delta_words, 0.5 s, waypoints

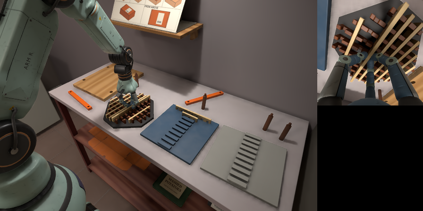R -146 555 695, 5 100 -4, -73 6 68, 6, tips 0 -15 147, 6 6 146, -8 6 145. Camera 1455, -2 63 78, 100 3 0

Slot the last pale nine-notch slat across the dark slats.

R right 1 up 13 near 1 open 10t500498500i508503501m495502501
